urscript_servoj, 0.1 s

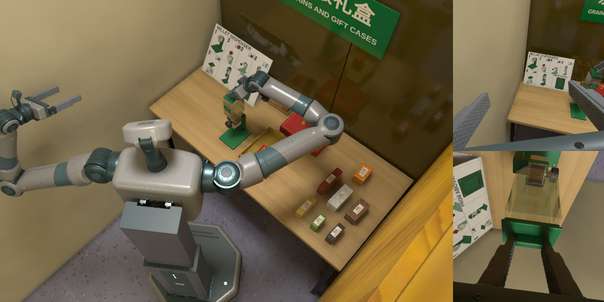R joints 96 61 -90 122 89 -55 10, 592 -191 385, 37 49 -79, -80 60 0, 43. L joints -19 66 91 135 -62 86 25, 335 437 623, 81 -45 -37, -39 -89 24, 128. Torso joints 851. Base. Camera -546 -375 1848, 49 10 -87, 13 -99 -4
servoj([1.6723, 1.0660, -1.5677, 2.1358, 1.5512, -0.9661, 0.1724]) # right
rq_move(170) # right
servoj([-0.3258, 1.1505, 1.5941, 2.3626, -1.0857, 1.5021, 0.4386]) # left
rq_move(0) # left
set_torso([0.851])
set_base([0.000, 0.000, 0.0000])

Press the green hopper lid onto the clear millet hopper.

servoj([1.6580, 1.0657, -1.5727, 2.1386, 1.5340, -0.9558, 0.1763]) # right
rq_move(188) # right
set_base([0.000, 0.000, 0.0001])
